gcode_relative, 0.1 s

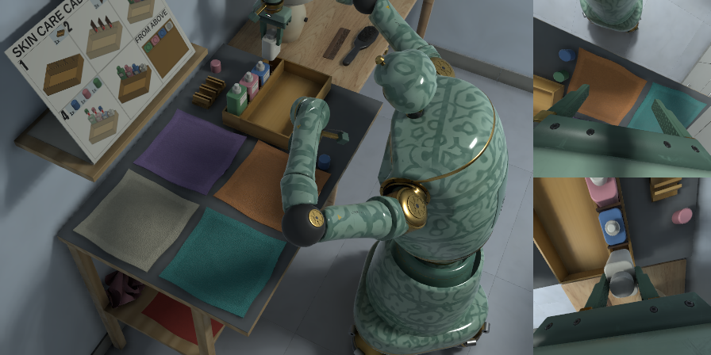R 655 -328 161, 1 0 -100, 98 -17 1, 43. L 406 162 187, 0 0 -100, 0 100 0, 110. Base. Camera 196 1164 1481, 18 -58 -79, -95 -31 1

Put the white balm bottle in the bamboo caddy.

T1 G91 G1 X0.2 Y0.3 Z-2.7 A0.0 B0.0 C0.0 S36.9
